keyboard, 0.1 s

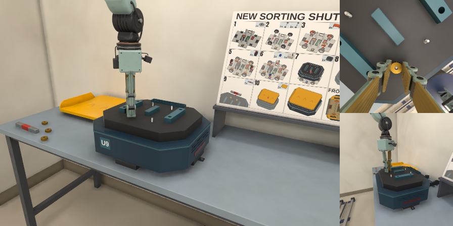R -149 319 894, 0 100 0, 23 0 -97, 28. Base. Camera 510, 1 34 94, 100 -3 0

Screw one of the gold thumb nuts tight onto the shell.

> e9 x14
